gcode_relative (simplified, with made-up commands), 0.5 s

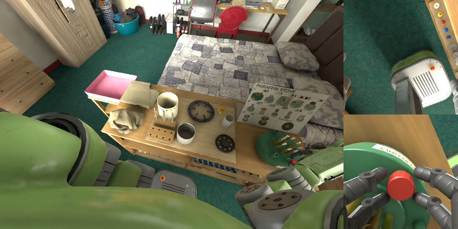R 385 -619 102, 0 0 -100, -88 48 0, 30, tips 18 -23 146, 18 23 146, -18 23 146, -18 -22 146. L 83 527 59, 0 0 -100, 87 -50 0, 126, tips 18 74 147, 18 -74 147, -18 -74 147, -18 74 147. Base. Camera 98 17 790, 51 14 -85, 26 -97 0

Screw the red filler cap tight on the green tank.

T1 G91 G1 X0.0 Y0.0 Z0.0 A0.0 B0.0 C0.0 S17.5
T1 M100 (thumb) 0.1 5.1 0.2
T1 M100 (index) 0.0 -6.3 0.3
T1 M100 (middle) 0.0 -8.7 0.1
T1 M100 (ring) 0.0 6.8 0.1
